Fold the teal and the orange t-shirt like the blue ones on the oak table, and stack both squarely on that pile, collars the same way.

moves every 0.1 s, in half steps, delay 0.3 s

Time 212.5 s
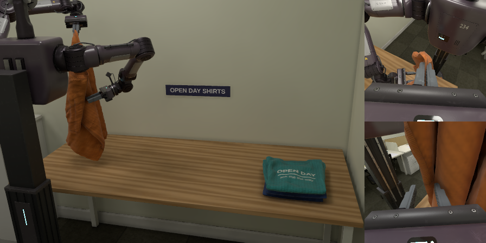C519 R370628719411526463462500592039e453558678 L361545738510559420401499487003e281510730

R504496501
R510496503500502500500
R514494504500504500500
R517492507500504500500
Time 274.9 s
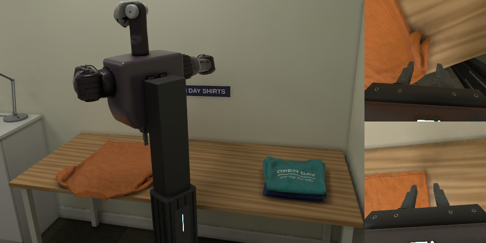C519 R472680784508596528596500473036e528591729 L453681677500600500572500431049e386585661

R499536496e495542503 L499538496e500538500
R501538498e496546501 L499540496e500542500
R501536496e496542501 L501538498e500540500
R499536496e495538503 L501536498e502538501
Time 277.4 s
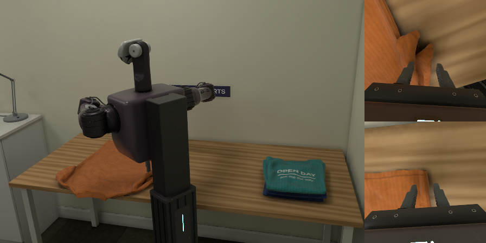C519 R472717785508596528596500473036e527627729 L453718676500600500572500431047e387622661

R499532498 L501534496
R499524498 L499526498
R501516496 L499518498e499520496
R499506496 Le497520495
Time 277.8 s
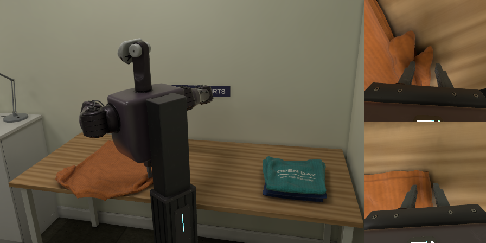C519 R471726786508596528596500473036e524630730 L454726676500600500572500431044e389626661

R501504496 L499506498
hold
hold
hold
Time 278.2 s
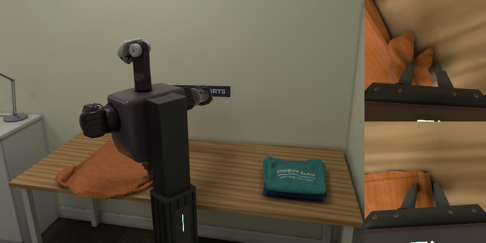C519 R471730786508596528596500473036e523632730 L454730676500600501572501431044e389630660

R499502498500500500495 L499506498498500499494
R496502499500500500490 L498506499498500499488
R494502498
R494502498499500498485 L496506499499500498482
R494502498
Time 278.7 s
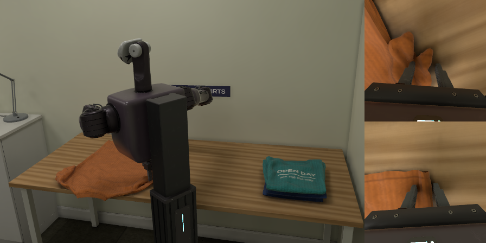C519 R471730786507596529596501473035e523632730 L454730676499600501572501431044e389630660

R498502499501500498490 L499506496499500498490
R499502498500500500493 L499506496498500499490
R499504498500502500493 L501506496498500499493
R499504498
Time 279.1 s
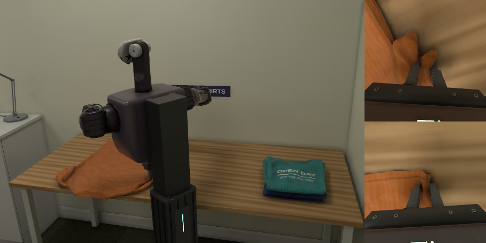C519 R470730786508596528596500473020e522632730 L453730677499600501572501431026e389630660

R499502498499500498497 L499506496499500498496
R496504499
R496504499 L499506496
R497504497 L499506498
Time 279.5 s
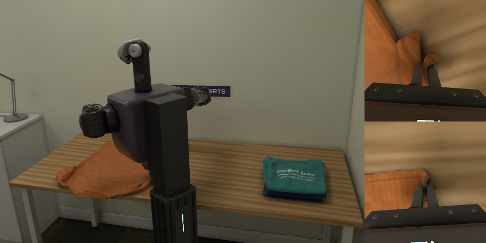C519 R469730786507595529596501473008e521632730 L453730677499600501572502431011e389630660

R494504498
R496504499500500500490 L499506498498500499500
hold
hold
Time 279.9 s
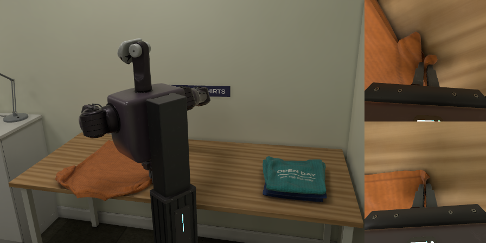C519 R468730787508596528596500473004e520633730 L453730677500600501572501431006e388630660

hold
R499498498 L497494497498496499500
R497494497 L492484498500492500500
R494488498 L490474499500488500500
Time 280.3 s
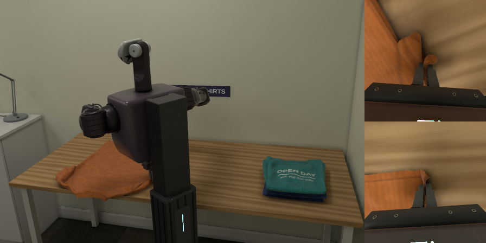C519 R468730787508595529596500473004e520633731 L453730677500600501572501431006e388630660

R494482498 L488464499500488500500
R494480498 L486458498500486500495
R492480498 L482456497500484500500
R490480499 L477454500500484500500e476462496
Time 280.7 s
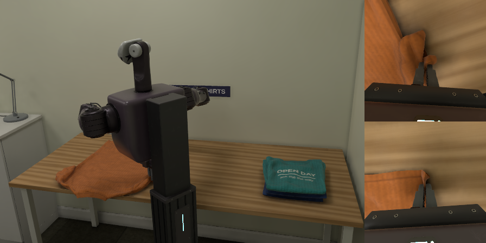C519 R467728787508596528596500473004e519632731 L451726677500600500577500436005e387628660

R487480501 L473454501500482500500e478446496
R485478502 L466452503500480500500e473446493
R483478502 L462452502500480500500e468444487
R481478503 L456452503500480500500e468444481
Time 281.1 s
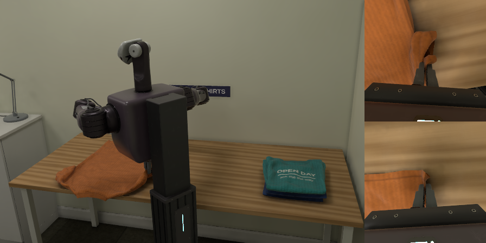C519 R465724787508596528596500473003e519631731 L447716678500600501584500446004e382622659

R478478504e478498506 L449456505500478500500e467440477
R476482504 L445460504498476499500e460452471
R471480507 L442462507500476500500e463454469
R472488503 L438470506500476500500e464456465
